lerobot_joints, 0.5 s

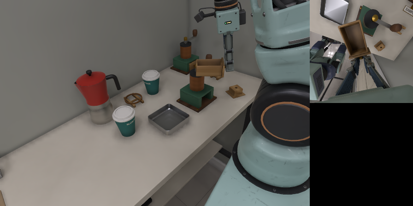R joints -5 15 -61 120 6 54 94, 238 -309 208, -14 -6 -99, 44 -90 0, 16. Torso joints 407. Base. Camera 29 334 543, 53 -61 -59, -80 -60 -10
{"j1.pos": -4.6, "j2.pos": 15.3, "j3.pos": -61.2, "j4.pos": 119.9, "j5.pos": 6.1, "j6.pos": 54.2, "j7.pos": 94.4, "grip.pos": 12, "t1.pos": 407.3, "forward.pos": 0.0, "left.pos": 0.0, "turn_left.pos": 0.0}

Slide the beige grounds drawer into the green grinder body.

{"j1.pos": 6.6, "j2.pos": 27.1, "j3.pos": -57.5, "j4.pos": 129.9, "j5.pos": 23.3, "j6.pos": 42.7, "j7.pos": 104.5, "grip.pos": 0, "t1.pos": 407.3, "forward.pos": 0.0, "left.pos": 0.0, "turn_left.pos": 0.0}
